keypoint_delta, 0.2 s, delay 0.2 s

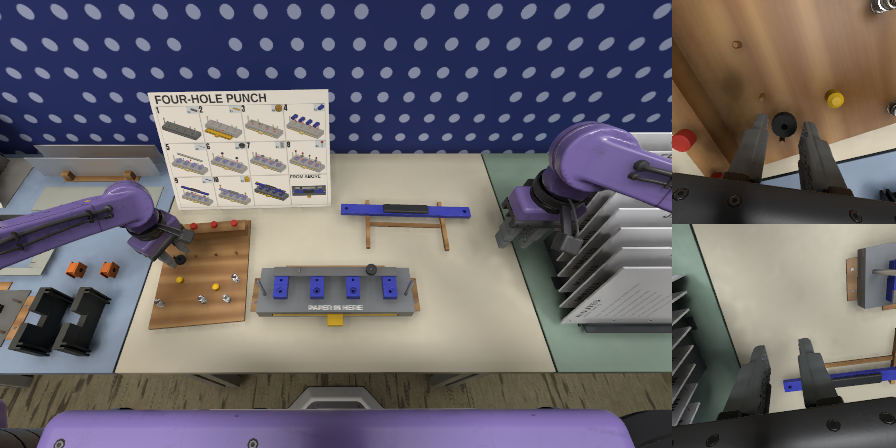R 323 500 290, 0 100 0, -100 0 0, 29. L -383 678 347, 0 100 0, -46 0 -89, 32. Base. Head 0 57. Camera 717, 0 84 54, 100 0 0

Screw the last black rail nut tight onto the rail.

R500500500505500501496500501 L501516500500500499497500500 B500500500
